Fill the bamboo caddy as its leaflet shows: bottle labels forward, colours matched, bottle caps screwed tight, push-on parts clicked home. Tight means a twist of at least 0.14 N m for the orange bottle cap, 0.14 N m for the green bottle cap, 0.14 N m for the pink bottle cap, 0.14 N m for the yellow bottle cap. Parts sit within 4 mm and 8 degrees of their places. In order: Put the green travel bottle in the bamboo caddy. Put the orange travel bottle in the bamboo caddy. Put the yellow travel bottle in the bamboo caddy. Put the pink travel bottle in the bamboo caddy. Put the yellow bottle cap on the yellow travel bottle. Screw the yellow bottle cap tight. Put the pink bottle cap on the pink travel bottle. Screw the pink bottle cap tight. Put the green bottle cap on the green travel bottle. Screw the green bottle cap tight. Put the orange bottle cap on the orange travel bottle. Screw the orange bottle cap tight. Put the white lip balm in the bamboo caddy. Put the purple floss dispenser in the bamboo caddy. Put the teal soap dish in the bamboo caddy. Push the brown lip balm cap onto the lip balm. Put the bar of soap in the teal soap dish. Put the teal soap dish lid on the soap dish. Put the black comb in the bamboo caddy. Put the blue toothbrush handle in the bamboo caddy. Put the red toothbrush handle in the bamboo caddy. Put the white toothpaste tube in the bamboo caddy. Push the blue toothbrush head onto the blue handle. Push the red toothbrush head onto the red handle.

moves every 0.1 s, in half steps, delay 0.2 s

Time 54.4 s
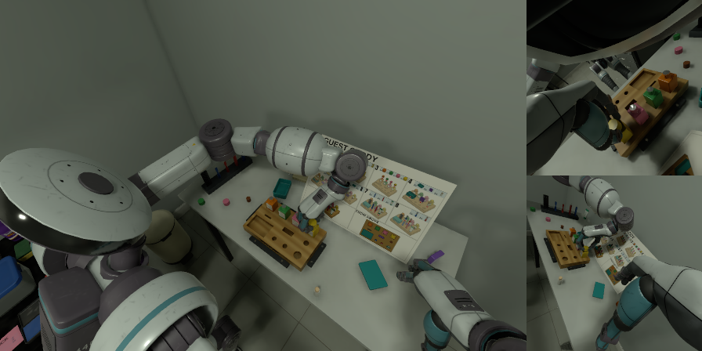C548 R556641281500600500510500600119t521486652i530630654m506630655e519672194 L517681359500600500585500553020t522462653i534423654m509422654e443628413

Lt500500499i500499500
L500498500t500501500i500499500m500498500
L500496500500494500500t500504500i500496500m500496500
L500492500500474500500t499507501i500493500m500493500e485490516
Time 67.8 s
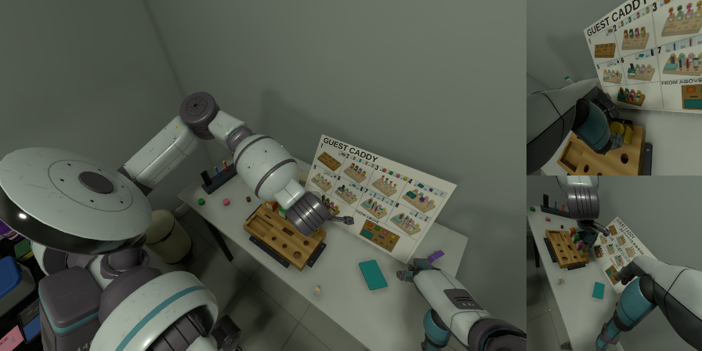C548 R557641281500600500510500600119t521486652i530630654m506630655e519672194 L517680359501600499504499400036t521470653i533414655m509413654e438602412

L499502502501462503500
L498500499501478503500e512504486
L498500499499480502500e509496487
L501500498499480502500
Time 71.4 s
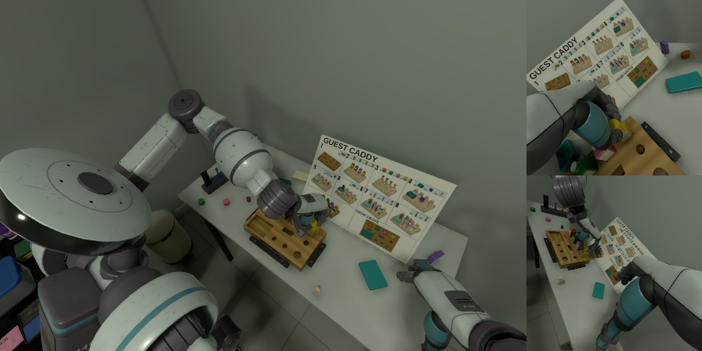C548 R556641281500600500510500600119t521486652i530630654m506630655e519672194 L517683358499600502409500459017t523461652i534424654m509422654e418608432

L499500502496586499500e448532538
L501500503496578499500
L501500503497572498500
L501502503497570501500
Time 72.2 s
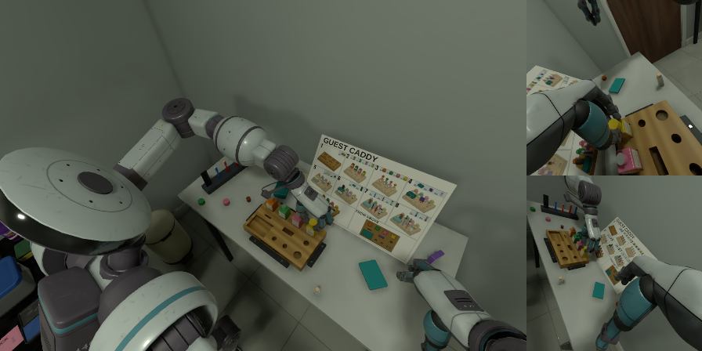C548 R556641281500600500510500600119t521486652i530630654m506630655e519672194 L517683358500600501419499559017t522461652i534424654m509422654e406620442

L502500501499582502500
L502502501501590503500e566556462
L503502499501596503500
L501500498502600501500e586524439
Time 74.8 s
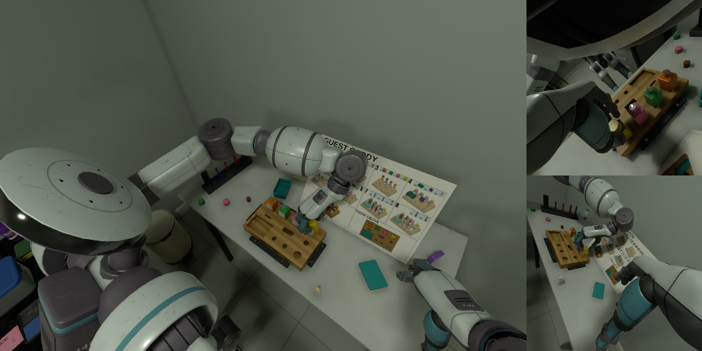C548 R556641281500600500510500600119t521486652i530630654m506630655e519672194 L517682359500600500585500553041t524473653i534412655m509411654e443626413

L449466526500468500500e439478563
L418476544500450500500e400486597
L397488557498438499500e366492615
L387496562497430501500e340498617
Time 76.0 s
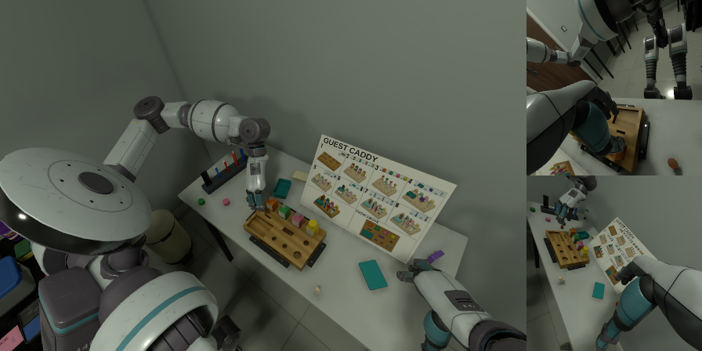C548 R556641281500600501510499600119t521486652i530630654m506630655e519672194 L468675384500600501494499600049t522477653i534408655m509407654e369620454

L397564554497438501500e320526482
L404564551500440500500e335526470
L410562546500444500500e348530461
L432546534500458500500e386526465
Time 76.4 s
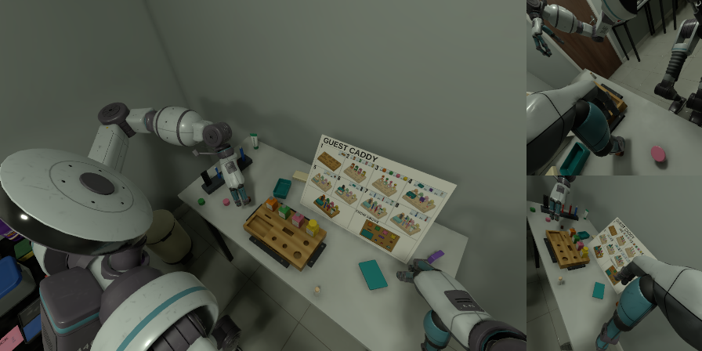C548 R557641281500600501510499600119t521486652i530630654m506630655e519672194 L444687397500600500445500583049t522477653i534408655m509407654e322625452

L456528523500472500500e427514473
L479516510e463508487
L494504506500496500500e487500494
hold
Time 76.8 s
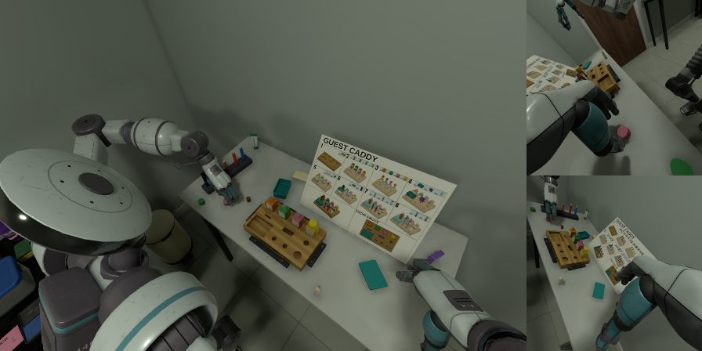C548 R556641281500600500510500600119t521486652i530630654m506630655e519672194 L431696403500600499424500565049t522477653i534408655m509407654e304629447

hold
L499514497502500501500t499498500i500502500
L499524494t499495500i500505500m500504500
L499534494502500501500t500495500
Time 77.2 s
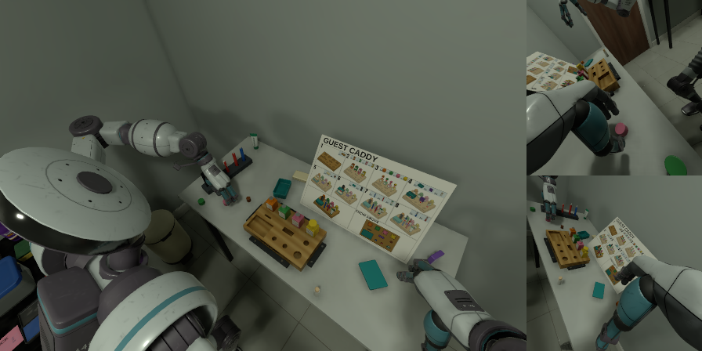C548 R556641281500600500510500600119t521486652i530630654m506630655e519672194 L430696403500600499424500565049t522477653i534408655m509407654e304629446

L499532497t500496500i500505500m500504500
L498522499t500496500i500505500m500504500
Li500505500m500504500
Lt500497500i500505500m500504500
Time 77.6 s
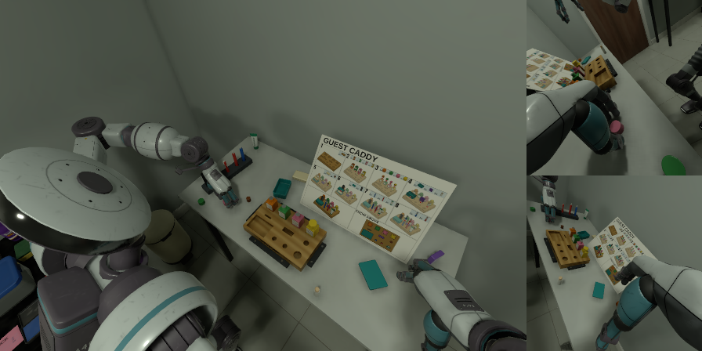C548 R556641281500600500510500600119t521486652i530630654m506630655e519672194 L430702402499600500424499565039t521472653i534414655m509411654e305631447

Lt500497500i500505500m500504501
Lt500496500i500505500m500504501
Lt500496500i500505500m500505500
Lt500496500i500505500m500506500
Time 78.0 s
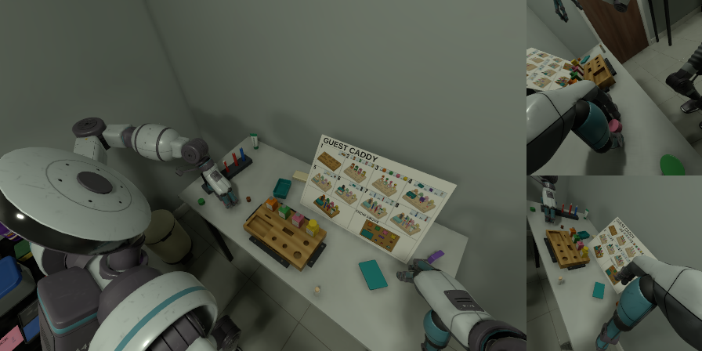C548 R556641281500600500510500600119t521486652i530630654m506630655e519672194 L430703402499600500424499565029t522468653i534420655m509416655e305631447

Lt500496500i499505500m500505500
Lt500501500i499501500m500505500
Lt500499500i499502500m500501500
Lt500493499i500504499m500502499
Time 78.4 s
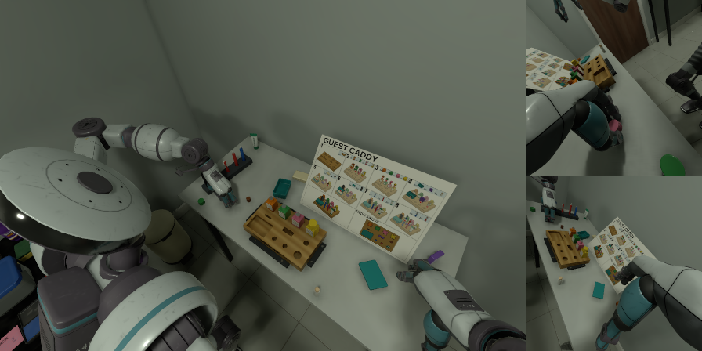C548 R556641281500600500510500600119t521486652i530630654m506630655e519672194 L430703402499600500424499565021t521465653i534425655m509422655e305631447

L500498500t501486497i499506498m500504498
L506488499500496500500t501488497
L513474494500488500500t501488497i499507498m500506498
L532454485500472500500e516470506
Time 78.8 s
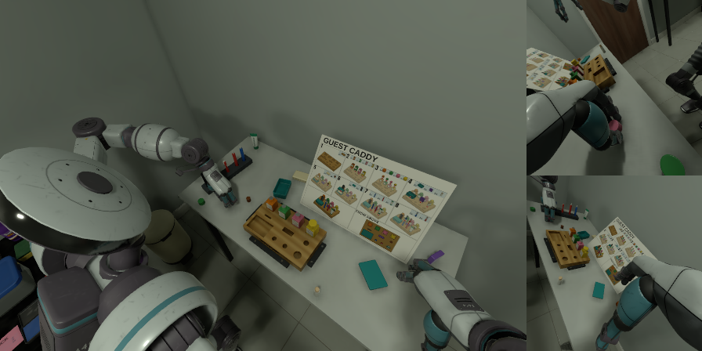C548 R556641281500600500510500600119t521486652i530630654m506630655e519672194 L430702402499600500424499565019t521464653i534426655m509423655e305631447

L548436474500456500500e534454510
L560428470500448500500t501488497
L563434467500444500500t501486496i498508497m499507497
L566432469501442498500t502484496i498509497m499508497
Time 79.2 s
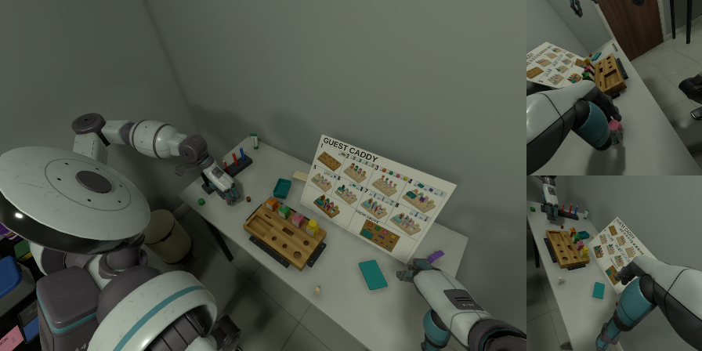C548 R556641281500600500510500600119t521486652i530630654m506630655e519672194 L437692399499600500411499546018t521464653i534426655m509423655e311623449

L564434468501440498500e586466519
L568438466501438498500e607476520
L576452462501432498500e636472519
L583468462501428498500e663456507
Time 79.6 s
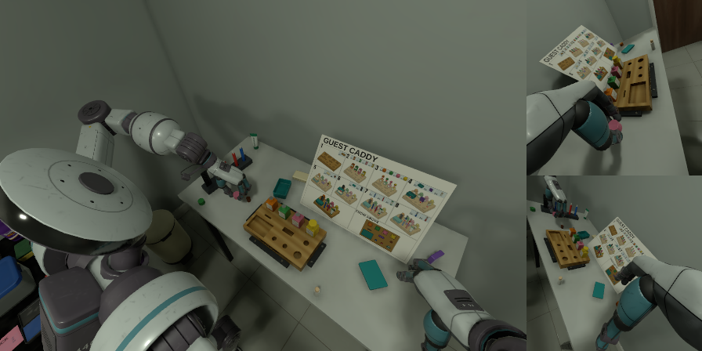C548 R556641281500600500510500600119t521486652i530630654m506630655e519672194 L450678393498600500400498506018t521464653i534426655m509424654e329615452

L587482459502424497500e682444494
L584494460503424499500e693444477
L583502459503424499500e697450460
L584506460503424499500e694462446
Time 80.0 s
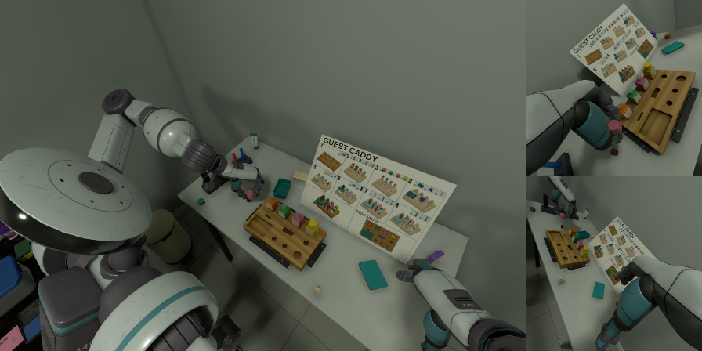C548 R557641281500600500510500600119t521486652i530630654m506630655e519672194 L465673386499600499408499462018t521464653i534426655m509424654e354608453

L585508458504424501500e692472431
L588512458503420502500e687482418
L592514455503418502500e677484404
L593516454503416502500e661470388
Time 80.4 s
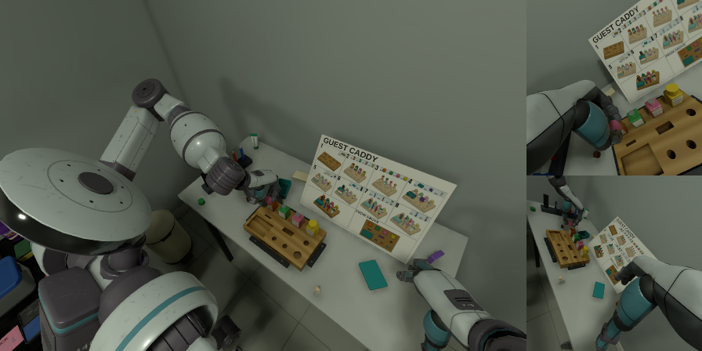C548 R556641281500600500510500600119t521486652i530630654m506630655e519672194 L484673377500600500446500416018t521464653i534426655m509424654e401600439

L583514459503426502500e631466390
L562510469503444499500e588472414
L535506483501466498500e551490448
L513502494
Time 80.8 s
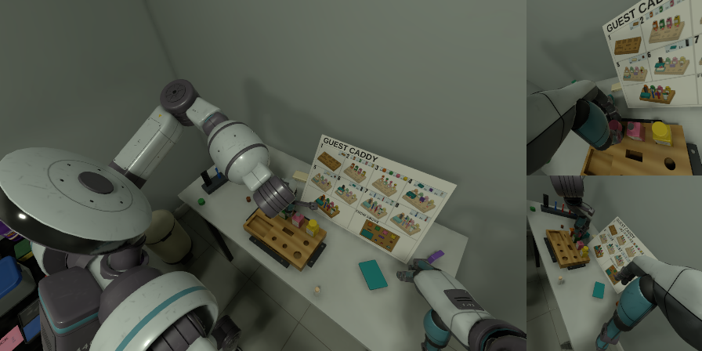C548 R557641280500600500510500600119t521486652i530630654m506630655e519672194 L502676369499600501498501400018t521464653i534426655m509424654e427594419

L502500501500496500500
Lt501486497i499508498m500506498
Lt501488497i499506498m500505498
L503502499
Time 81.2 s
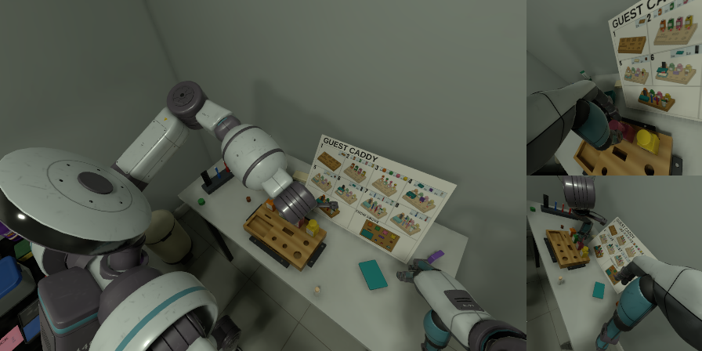C548 R556641281500600500510500600119t521486652i530630654m506630655e519672194 L505676368499600501509501400018t521464653i534426655m509424654e430594417

L503506502
L504512505497500501500
L503516507
L501516506
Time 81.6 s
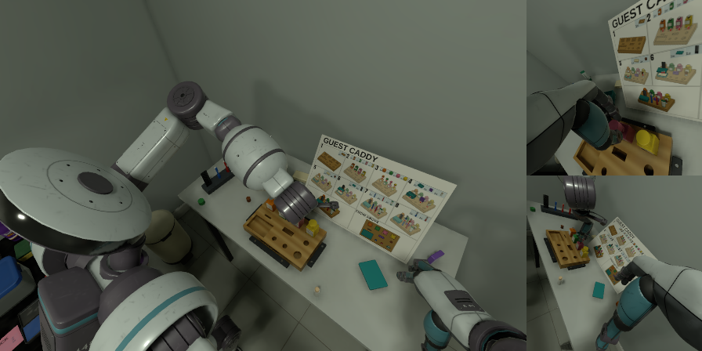C548 R556641281500600500510500600119t521486652i530630654m506630655e519672194 L505677368499600501509501400018t521464653i534426655m509424655e430595417

L502514501
L500510500
L500506500
L500504500500510500500
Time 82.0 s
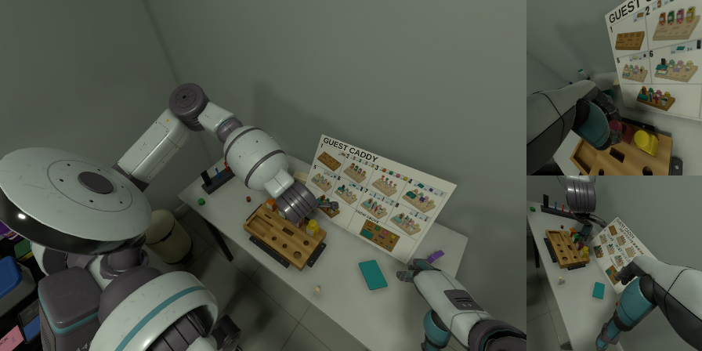C548 R556641281500600500510500600119t521486652i530630654m506630655e519672194 L506680368499600500509500400018t521464653i534426655m509424655e430597417

L500504500499528502500t501486496i499507498m499506498
L500504500499550502500t501484496i499508498m499507498e469492525
L500504500500576500500m500507497
L498504499500594500500e431490553
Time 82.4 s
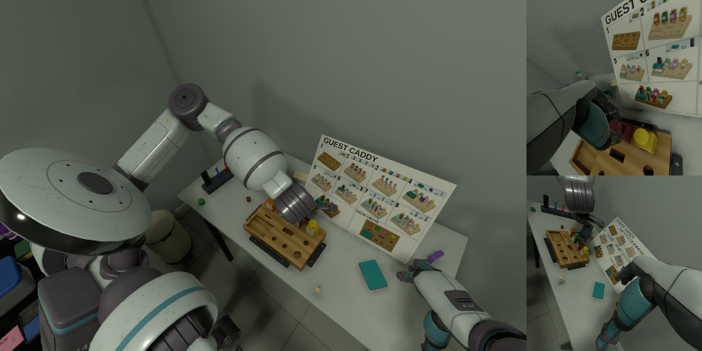C548 R556641281500600500510500600119t521486652i530630654m506630655e519672194 L506680368498600500496500400018t521463653i534426655m509424654e428596420

L498504499498600499500i498508497
L498504499498600499500e411510568
L500504500498602499500
L500504500498600499500e412532564
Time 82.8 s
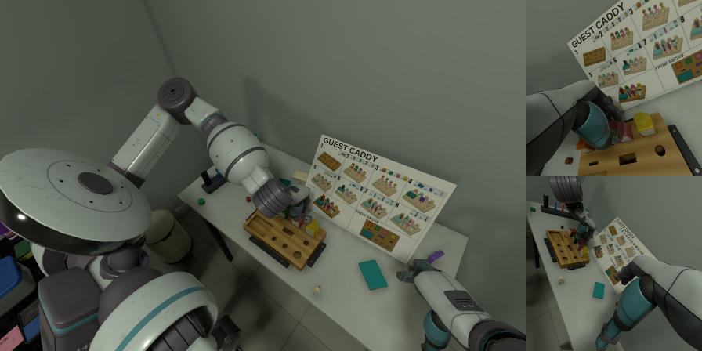C548 R556641281500600500510500600119t521486652i530630654m506630655e519672194 L506681368497600501444500417017t521463653i534427655m509424654e418595427

L499504502496596499500
L499504502496590499500e428524543
L499502502497584498500e443508527
L500502500497576498500
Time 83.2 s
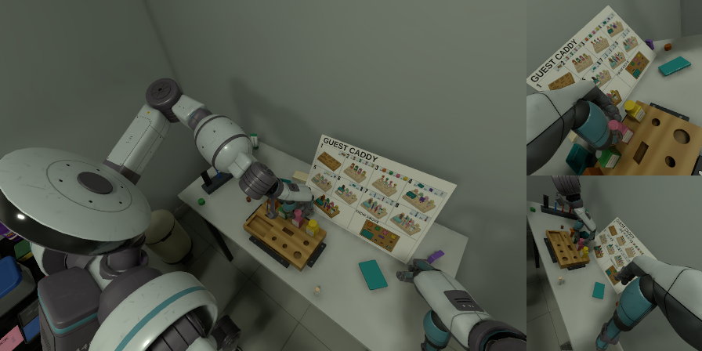C548 R556641281500600501510500600119t521486652i530630654m506630655e519672194 L506681368497600502402498480017t521464653i534427655m509424654e398601441

L501502503496572499500
L502502504497568501500
L501502503498568499500
L502502501498568499500
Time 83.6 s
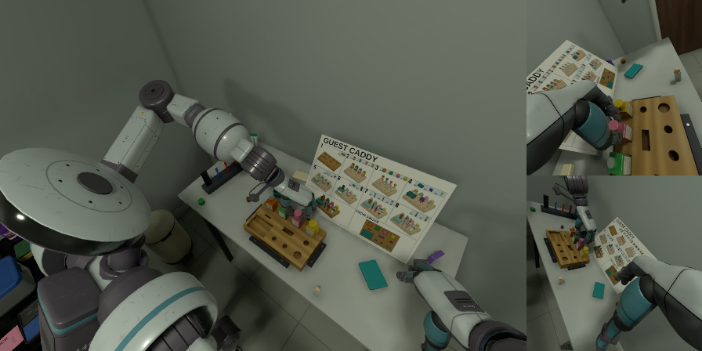C548 R556641280500600500510500600119t521486652i530630654m506630655e519672194 L505681368498600502404498527017t522464653i534427655m509424654e393603444

L502502501497570501500
L502504501499572502500e531574501
L502504501499578502500
L502502501499586502500
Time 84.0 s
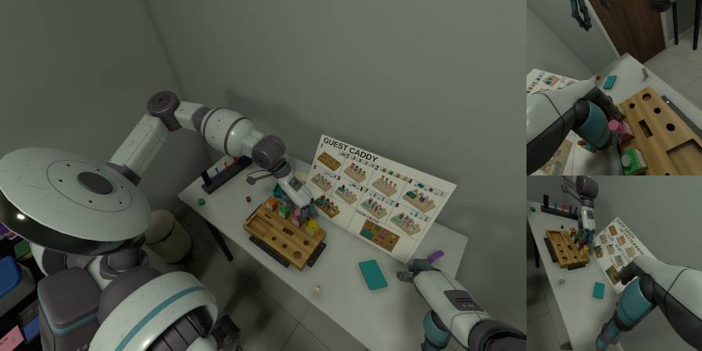C548 R556641281500600500510500600119t521486652i530630654m506630655e519672194 L505681368500600502431498573017t522464653i534427655m509424654e395620447

L500504500499594502500e575562470
L502504501501598503500
L502502501501600503500e594524449
L501504498501602503500e593508444
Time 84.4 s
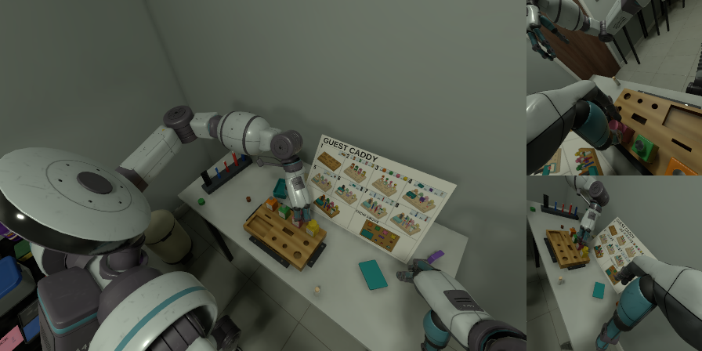C548 R556641281500600500510500600119t521486652i530630654m506630655e519672194 L505681368501600501486499599017t522464653i534427655m509424654e408632442

L503502499502602501500e588486440
L503502499502602501500e581482439
L503502499503590502500
L501502498503572502500e552470455
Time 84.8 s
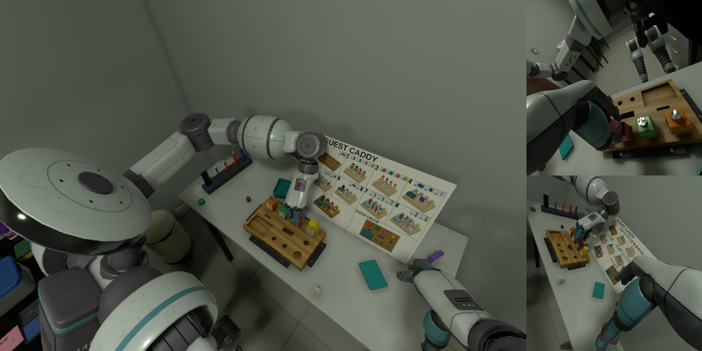C548 R556641281500600500510500600119t521486652i530630654m506630655e519672194 L505681368502600500554499584017t522464653i534427655m509424654e424632431

L501502498503546502500e534452467
L500502500503522502500
hold
L502502501
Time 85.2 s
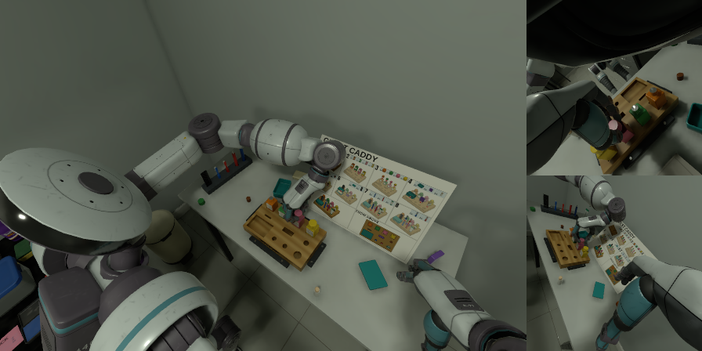C548 R556641281500600500510500600119t521486652i530630654m506630655e519672194 L505681368501600500585500553017t522463653i534427655m509424654e432626425

Lt501483495m499506498
Lt500492498i499504499m500503499
L500500500t500501500i500501500m501500500
L500498500i500499500m501500500
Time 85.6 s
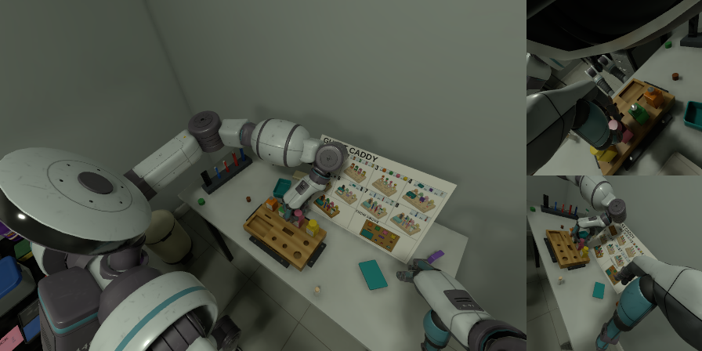C548 R556641281500600500510500600119t521486652i530630654m506630655e519672194 L505681368500600500585500552017t522463653i534427655m509424654e432626424

Lm500499500
Lt500500499i500499500
Lt500501500i500499500m500499500
L501496498500490500500t500505500i500495500m500495500
L503490499500470500500t500508500i500488499m500490499
L502488501499444502500t500505500i499490500m500492500e467494528
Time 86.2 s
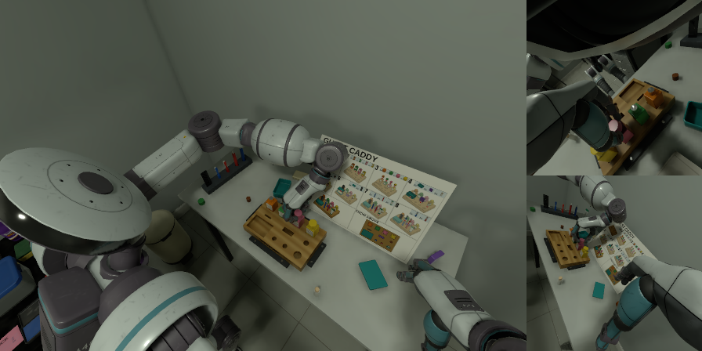C548 R556641281500600500510500600119t521486652i530630654m506630655e519672194 L505681368500600500585500553023t522466653i535424655m509422655e432626424

L501492503499418502500t500501500i499494500m500496500e443494546
L499498502500402500500i499499500e422494559
L499500502498398499500t500498500e410492563
L499500502497398498500
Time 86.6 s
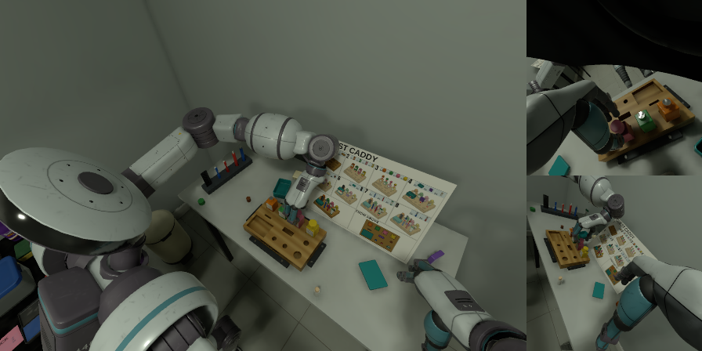C548 R557641281500600500510500600119t521486652i530630654m506630655e519672194 L506679368499600502546499589037t522471653i534414655m509413654e422624432

L499498502497396498500e405470552
L497498501497398498500
L498496499498402496500e414432532
L498500499498410496500e429414513
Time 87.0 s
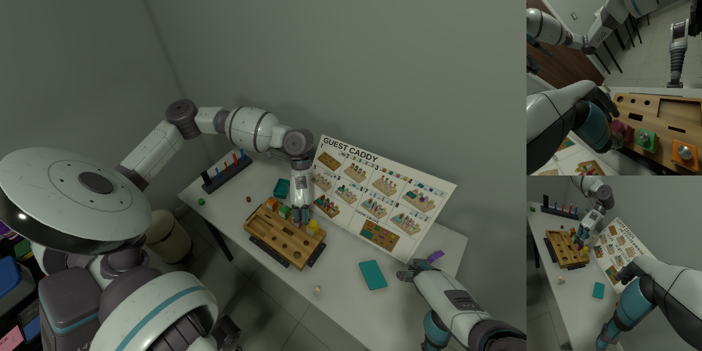C548 R557641281500600500510500600119t521486652i530630654m506630655e519672194 L506679368498600502476498597036t522470653i533414655m509413654e404618442

L498498499498420496500
L497502498499428497500
L498498499499434497500e477376463
L498498499499442497500
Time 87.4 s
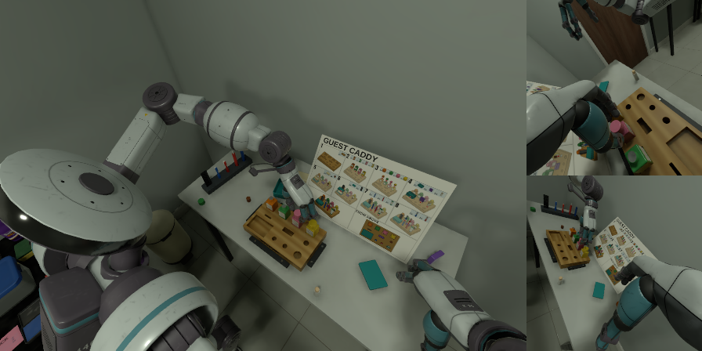C548 R556641281500600500510500600119t521486652i530630654m506630655e519672194 L505679368498600501426498567036t522470653i533414655m509413654e394599442

L498498499499448497500
L498502499501450498500e508400438
L498502499501450498500e509440458
L499502497501448498500e508492491
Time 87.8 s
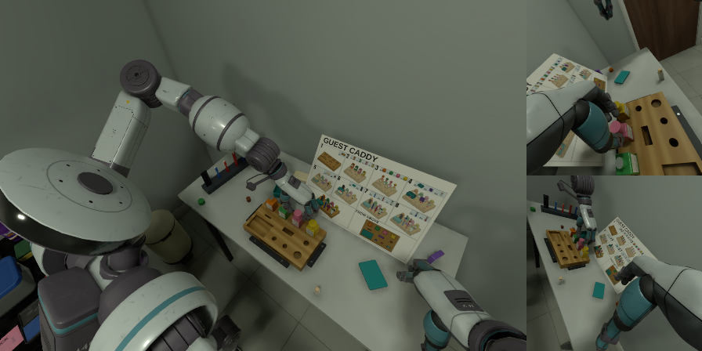C548 R556641281500600500510500600119t521486652i530630654m506630655e519672194 L505679368499600500406499534036t522470653i533414655m509413654e393576431

L500500500501444498500e511534517
L501500503503440499500e517552525
L501500503502432501500e532542509
L501500498502420501500
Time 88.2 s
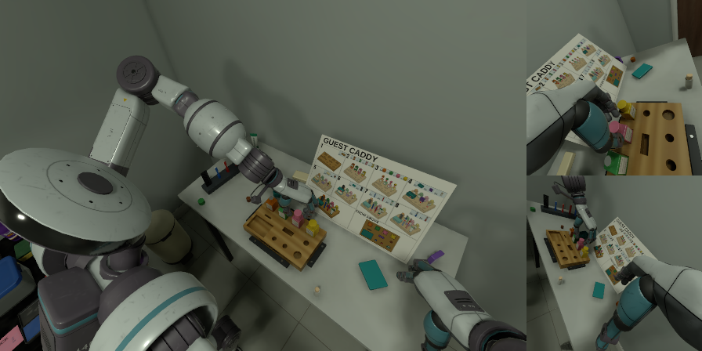C548 R556641281500600500510500600119t521486652i530630654m506630655e519672194 L505679368499600500400499495036t522470653i533414655m509413654e395579432

L502500497503410499500e569474447
L502500497504404501500e583488444
L501500498504402501500e590544469
L502500501503400502500e594586485
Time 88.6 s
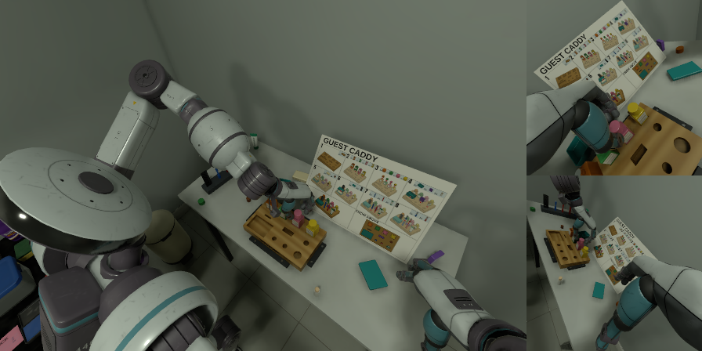C548 R556641280500600500510500600119t521486652i530630654m506630655e519672194 L505679368500600499421499439036t522470653i533414655m509413654e407580426

L501502503503400502500
L502502501503400502500
L499498497503398502500
L499498497503396502500
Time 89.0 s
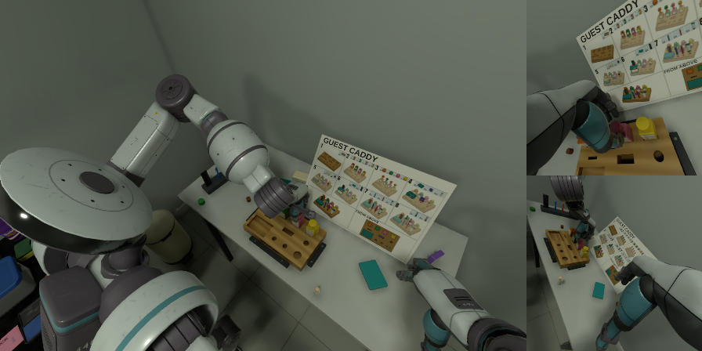C548 R557641281500600500510500600119t521486652i530630654m506630655e519672194 L506679369500600499470499404036t522470653i533414655m509413654e420591424

L500500500502406504500e556522456
L502502501502432504500
L500500500502458504500
L498498499501470503500
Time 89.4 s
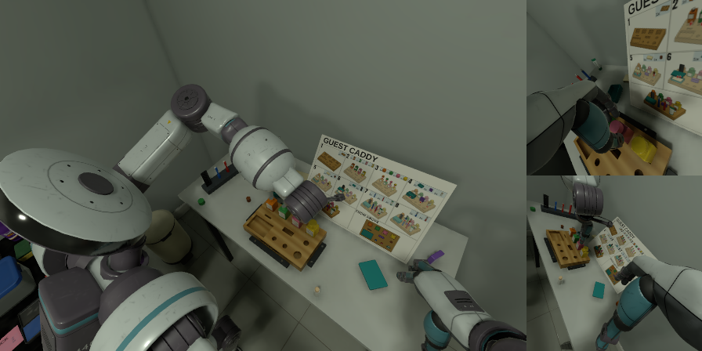C548 R557641281500600500510500600119t521486652i530630654m506630655e519672194 L506679368500600500541500409036t522470653i533414655m509413654e434596413

L498500499500472500500e511498488
L502500501500472500500e508474477
L503500499500472500500e506442458
L501500498501472503500e503400427
